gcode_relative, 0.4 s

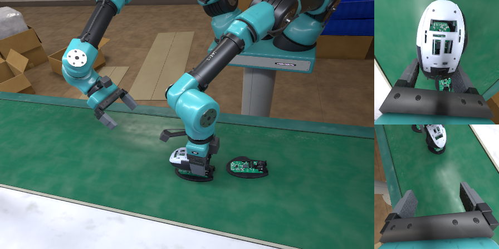R 750 -330 139, 10 71 -70, 99 -14 1, 94. L 798 -49 63, 0 0 -100, -100 0 0, 71. Camera 1247 134 648, -67 -32 -67, -35 93 -10

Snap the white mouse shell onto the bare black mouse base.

T1 G91 G1 X-0.2 Y-0.5 Z0.0
T2 G91 G1 X-0.6 Y3.5 Z-6.0 A0.0 B0.0 C0.0 S64.7
